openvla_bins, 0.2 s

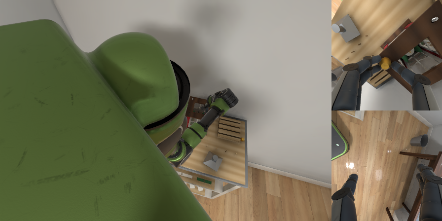R 406 717 579, 43 51 75, 90 -28 -33, 126, tips 0 -75 146, 12 74 147, -12 74 147. L 269 30 941, 2 61 79, -42 -71 56, 21, tips 0 18 145, 12 -20 146, -12 -19 147. Base. Head 68 55. Camera 998, 0 -58 -82

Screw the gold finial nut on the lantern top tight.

128 128 128 128 128 128 255 128 128 128 128 128 128 128 128 128 128 130 128 129 83 63 37 128 127 128 128 126 128 128 128 128 128 128 128 128 128
